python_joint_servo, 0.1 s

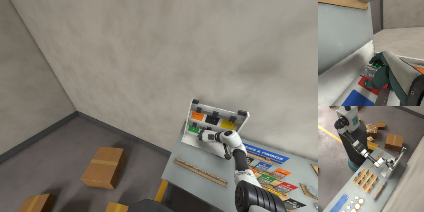R joints 46 2 29 -133 57 39, 665 -65 79, 66 1 -75, -21 96 -18, 57, tips 15 11 124, 21 82 126, 4 83 126, -12 83 122, -27 85 109. Torso joints 439. Base. Camera 72 35 750, 72 35 -60, 43 -90 0
arm.servo_j([0.810, 0.037, 0.504, -2.323, 0.991, 0.682])
arm.gripper.move(0.057)
arm.move_thumb(0.015, 0.011, 0.124)
arm.move_index(0.021, 0.082, 0.126)
arm.move_middle(0.004, 0.083, 0.126)
arm.move_ring(-0.012, 0.083, 0.122)
arm.move_little(-0.027, 0.085, 0.109)
torso.move(0.439)
base.move(0.000, 0.000, 0.000)

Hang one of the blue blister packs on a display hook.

arm.servo_j([0.681, 0.048, 0.754, -2.361, 1.079, 0.779])
arm.gripper.move(0.059)
arm.move_thumb(0.015, 0.010, 0.124)
arm.move_index(0.021, 0.084, 0.126)
arm.move_middle(0.003, 0.083, 0.126)
arm.move_ring(-0.012, 0.084, 0.122)
arm.move_little(-0.027, 0.086, 0.109)
